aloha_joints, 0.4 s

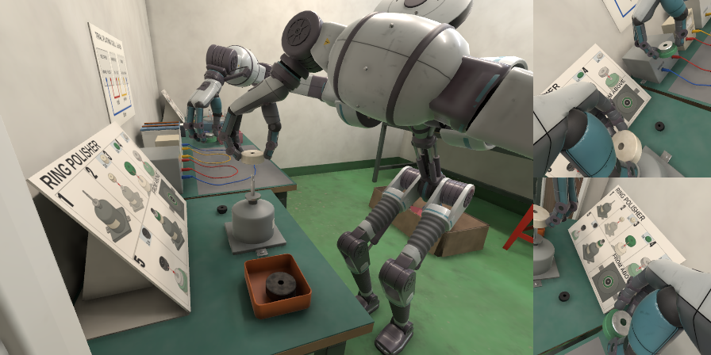R joints 151 72 -103 117 -92 61 -158, 699 -300 203, 0 0 -100, 90 44 0, 43, tips 22 24 153, 34 88 155, 9 88 154. L joints 123 37 -71 117 73 -77 39, 682 -29 212, 0 -1 -100, -76 65 -1, 48, tips 22 -23 153, 30 -91 155, 6 -90 155. Torso joints 281. Camera 956 474 373, -49 -79 -37, -85 53 1
[2.153, 0.648, -1.231, 2.035, 1.279, -1.346, 0.673, 0.40, 0.022, -0.023, 0.153, 0.030, -0.091, 0.155, 0.006, -0.090, 0.155, 2.628, 1.249, -1.804, 2.039, -1.597, 1.062, -2.764, 0.36, 0.022, 0.024, 0.153, 0.034, 0.088, 0.155, 0.009, 0.088, 0.154, 0.281]

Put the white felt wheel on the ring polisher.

[2.135, 0.691, -1.229, 2.025, 1.264, -1.344, 0.657, 0.28, 0.023, -0.038, 0.151, 0.030, -0.081, 0.153, 0.006, -0.085, 0.154, 2.629, 1.249, -1.804, 2.040, -1.597, 1.063, -2.763, 0.24, 0.023, 0.039, 0.150, 0.033, 0.079, 0.153, 0.009, 0.082, 0.152, 0.281]
